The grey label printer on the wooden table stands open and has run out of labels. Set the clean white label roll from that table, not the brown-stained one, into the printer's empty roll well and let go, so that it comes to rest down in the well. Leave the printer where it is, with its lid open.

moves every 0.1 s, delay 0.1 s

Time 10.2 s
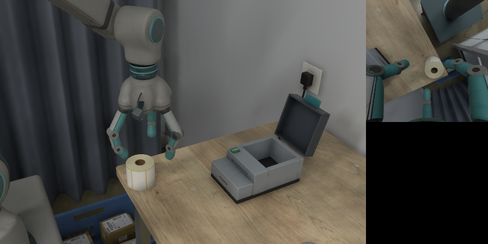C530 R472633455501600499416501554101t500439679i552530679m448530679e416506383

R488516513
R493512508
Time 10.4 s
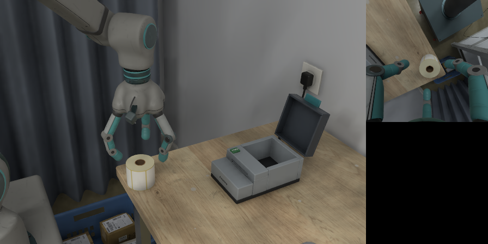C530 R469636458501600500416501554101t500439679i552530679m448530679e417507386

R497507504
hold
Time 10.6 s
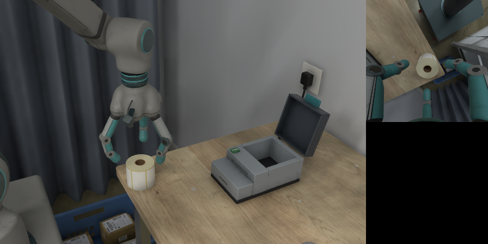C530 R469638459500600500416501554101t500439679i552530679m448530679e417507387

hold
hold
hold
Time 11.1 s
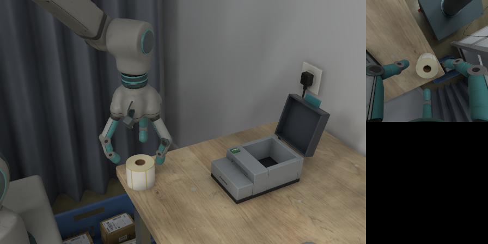C530 R469640460500600500416500554097t500442679i551529679m449529679e418507388

R500517500t500505500i496498500m504498500
R500518500t500505500i496498500m504498500
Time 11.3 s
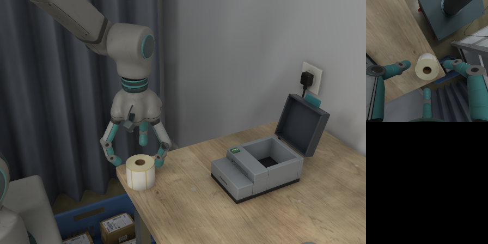C530 R469643460500600500416500554093t500444679i549528679m451528679e419508390

R500515500t500505500i496498500m504498500
R500509500t500505500i496498500m504498500
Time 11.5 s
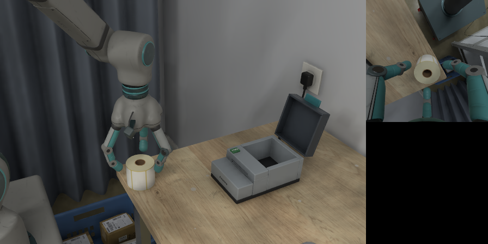C530 R469647460500600500416500554088t500447679i547527679m453527679e420509392

R500504500t500505500i496497500m504498500
Rt500505500i496497500m504497500
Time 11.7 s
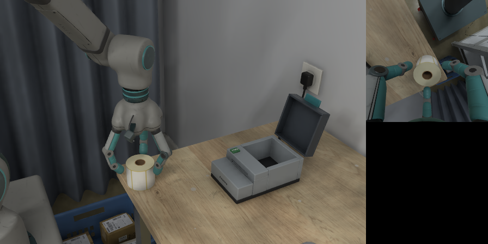C530 R469648460500600500416500554081t500451679i544525679m456526679e420509393

R500500500t500505500i496497500m504497500
Rt500505500i496498500m504497500
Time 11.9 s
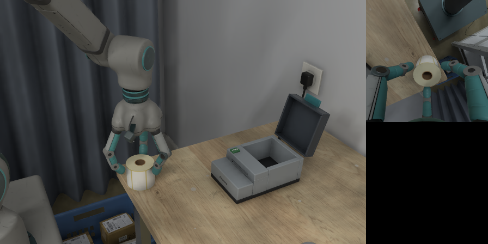C530 R469648460500600500416500554076t500453679i542524679m458524679e420509393

Rt500505500i496498500m504498500
Rt500505500i496498500m504498500
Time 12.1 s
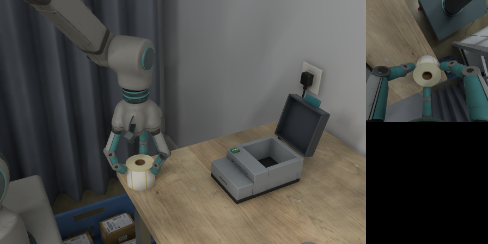C530 R469648460500600500416500554071t500456679i540523679m460523679e420509393

Rt500499500i496498500m504498500
Ri500501500m501500500
Rt500510497i489493496m511494496
Rt500520493i477487490m522487490
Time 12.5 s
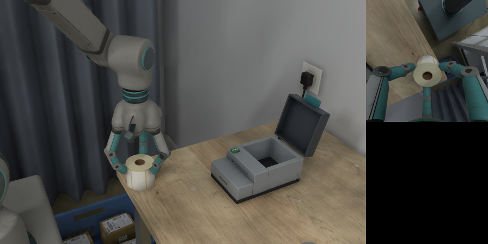C530 R469648460500600500416500554068t500457679i539522679m462522679e420509393

R500499500t500526490i468482485m531482485
R500493500
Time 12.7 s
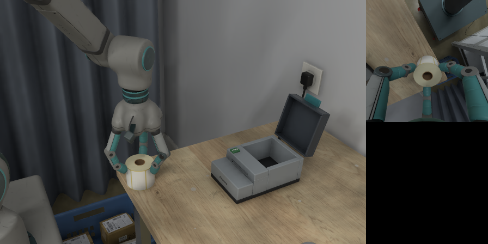C530 R469647460500600500416500554065t500459678i537522678m463521678e420509393

R501486500i470482485
R504478500
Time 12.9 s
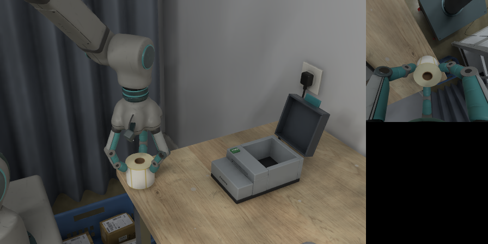C530 R469645460500600500416500554065t500459678i537522678m463521678e419508391

R509471501
R518466502
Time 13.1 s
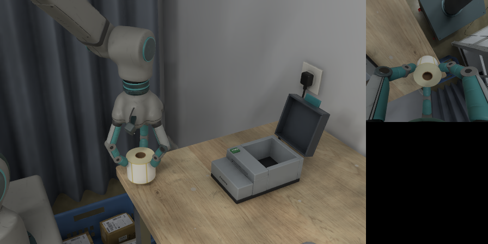C530 R471639460500600501416500554065t500459678i537522678m463521678e418507388

R527465502
R536469503499500501500
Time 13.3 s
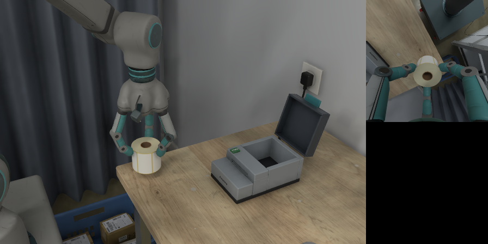C530 R476631460500600501416500554065t500459678i537522678m463521678e419507387

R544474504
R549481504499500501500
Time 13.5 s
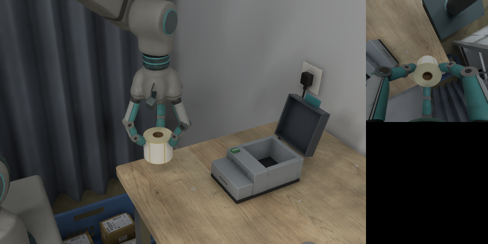C530 R486626461499600500416499554065t500459678i537522678m463521678e422507390

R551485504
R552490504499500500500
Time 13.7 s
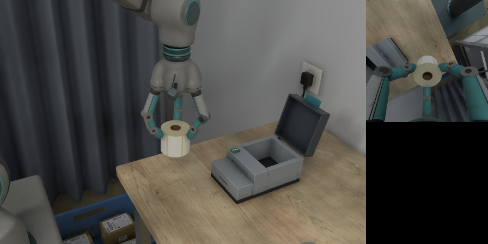C530 R497622462498600500416499554064t500458678i537523678m464520678e427509395

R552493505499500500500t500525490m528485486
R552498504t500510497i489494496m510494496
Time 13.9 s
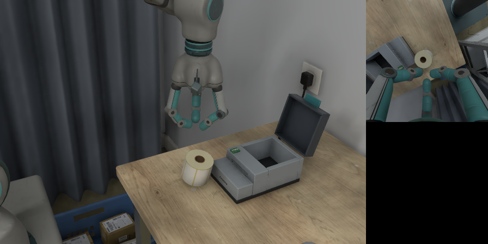C530 R508620463498600499416498554007t500482669i510505665m490505665e434511399

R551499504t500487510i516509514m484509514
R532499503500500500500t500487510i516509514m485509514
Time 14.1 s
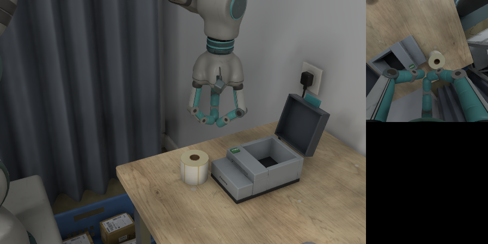C530 R520620464497600499416498554008t500483671i510506668m489506669e441515404

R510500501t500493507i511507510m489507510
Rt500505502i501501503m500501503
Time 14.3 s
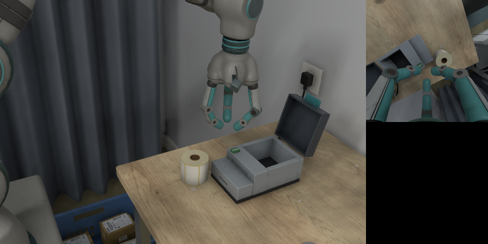C530 R522620464497600499416498554032t500473678i522513678m478513679e443516405

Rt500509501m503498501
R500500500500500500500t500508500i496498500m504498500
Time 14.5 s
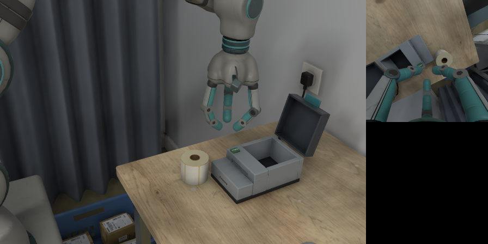C530 R522620464497600499416498554027t500478679i521512679m479512679e442516405

Rt500494500i504502500m496502500
Rt500480499i515508500m485509499
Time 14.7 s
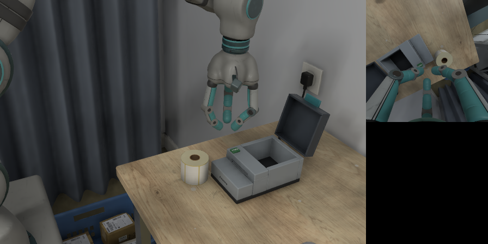C530 R522620464497600499416498554024t500480679i520512679m480511679e443516405

Rt500470500i525514500m474515500
Rt500470500i528516500m471517500
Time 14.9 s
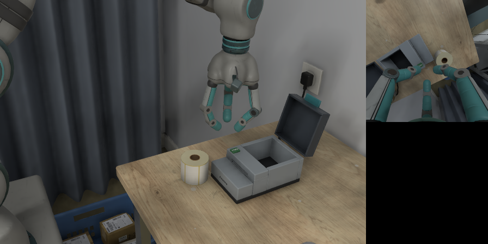C530 R522620464497600499416498554056t500462679i532519679m468519679e442516405

Rt500477500
hold
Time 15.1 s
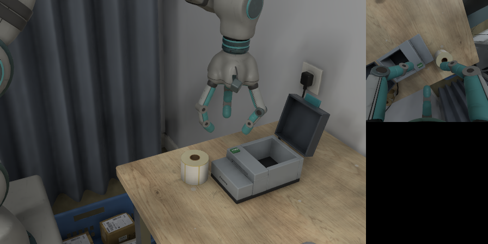C530 R522620464497600499416498554093t500444679i548528679m451528679e442516405

Rt500495500
Rt500499500
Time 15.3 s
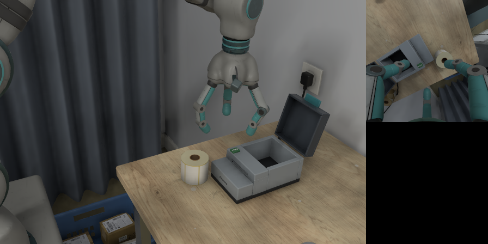C530 R522620464497600499416498554102t500439679i552530679m447531679e442516405

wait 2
R495500500500502500500
R490501500500505500500
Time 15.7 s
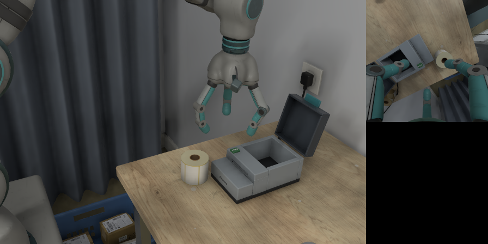C530 R522620464497600499417498555102t500439679i552530679m447531679e442516405

R485504501500509499500
R483508501500512499500
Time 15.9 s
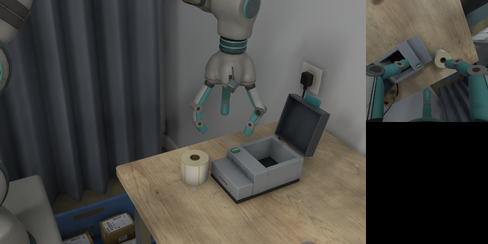C530 R520621464497600499419498559102t500439679i552530679m447531679e440515404

R483511501500514499500
R483512500500515499500
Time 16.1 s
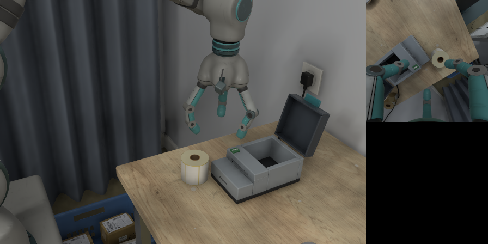C530 R515624465498600499427499569102t500439679i552530679m447531679e438514403

R483514500500516499500
R485515501500516499500
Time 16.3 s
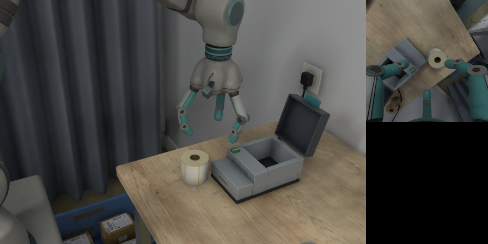C530 R511627465499600499436500577102t500439679i552530679m447531679e436513402

R487516501501514499500
R487515501501512499500
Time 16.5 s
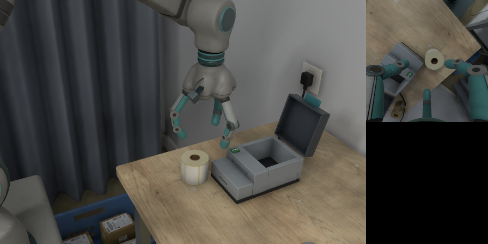C530 R509629465500600499443500582102t500439679i552530679m447531679e435513402

R487516500500510500500
R489516500500506500500
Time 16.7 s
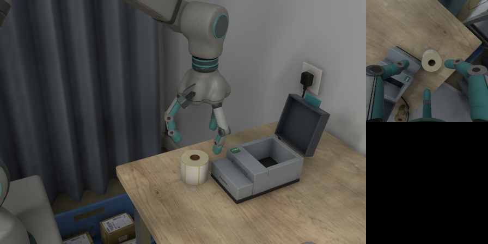C530 R506633465500600500451500587102t500439679i552530679m447531679e434513402

R492513500500503500500
R495509500
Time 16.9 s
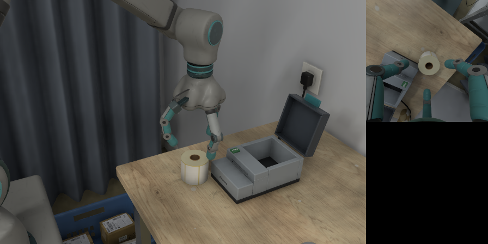C530 R504637465500600499455501589102t500439679i552530679m447531679e434514403

R498505500
hold
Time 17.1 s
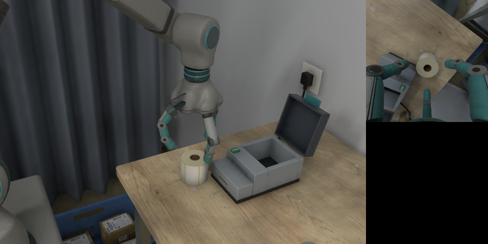C530 R503638465500600499455501589102t500439679i552530679m447531679e434514403

hold
R500506500t500505500i496498500m504497500
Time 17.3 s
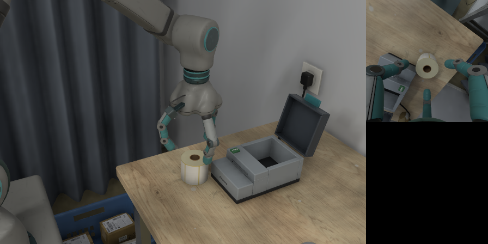C530 R503638465500600500455501589102t500439679i552530679m447531679e434514403

R500512500
R499518500t500505500i496498500m504497500
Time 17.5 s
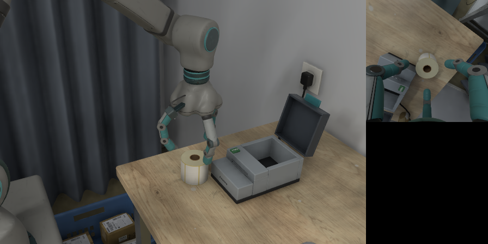C530 R503640465500600499455500589098t500442679i551529679m449530679e435515404

R500519500t500505500i496498500m505498500
R500516500t500505500i496498500m505498500
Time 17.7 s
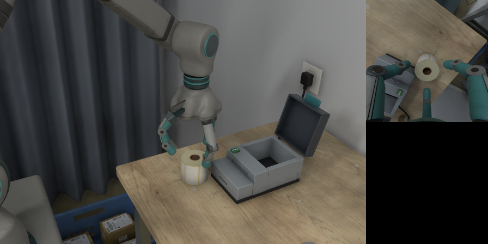C530 R503645465500600499455501589091t500445679i548528679m452528679e436516406

R500510500t500505500i496498500m505498500
R500505500t500506500i496498500m504497500
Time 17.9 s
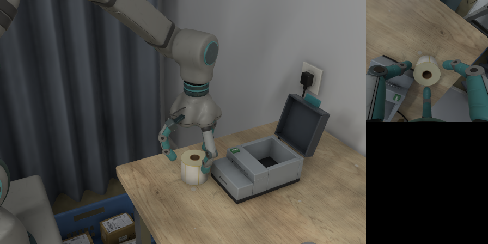C530 R503648465500600499455500589085t500448679i546527679m455526679e437517407

Rt500506500i496497500m504497500
Rt500506500i496497500m504497500
